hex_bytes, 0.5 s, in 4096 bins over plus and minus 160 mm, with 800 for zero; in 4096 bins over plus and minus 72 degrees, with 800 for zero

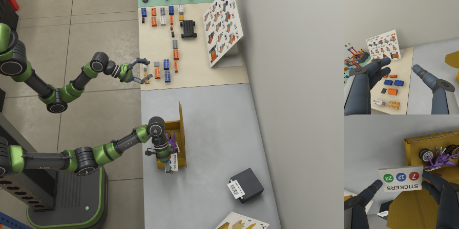R -44 1485 581, 23 97 1, -3 0 100, 84, tips 0 -50 145, 12 50 147, -12 50 147. L -152 1335 998, 88 29 38, 24 42 -87, 46, tips 0 32 145, 12 -31 146, -12 -31 146. Base. Camera 2419, -2 87 49, 100 3 0

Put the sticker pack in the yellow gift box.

896CFB85E7F97C97BE7488008008008008008008008008007FB7F9804800800800A22800800800800800800800800800800800800
